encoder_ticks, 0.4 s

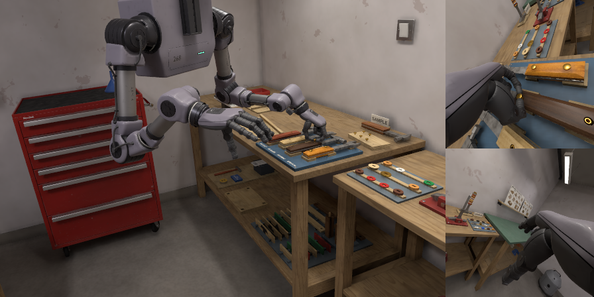R joints -5 12 136 18 -59 3, 494 -250 276, 53 18 -83, 82 13 56, 96, tips 15 -12 123, 26 105 124, 5 106 125, -16 106 122, -40 102 103. L joints -21 23 115 3 -59 30, 374 389 44, 0 0 -100, -96 -28 0, 2, tips 15 -34 108, 22 -56 109, 5 -45 63, -12 -43 56, -28 -40 51. Torso joints 600. Base. Camera 987 -949 606, -60 71 -36, 78 61 -8
1991,2183,3596,2255,1378,2077,96,15,-12,123,26,105,124,5,106,125,-16,106,122,-40,102,103,1805,2308,3361,2088,1375,2392,2,15,-34,108,22,-56,109,5,-45,63,-12,-43,56,-28,-40,51,600,0,0,2048

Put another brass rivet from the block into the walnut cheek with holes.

1992,2183,3596,2255,1378,2077,96,15,-12,123,26,105,124,5,106,125,-16,106,122,-40,102,103,1805,2308,3361,2088,1375,2392,3,15,-32,108,22,-57,109,5,-45,63,-12,-42,56,-27,-40,51,600,0,0,2048
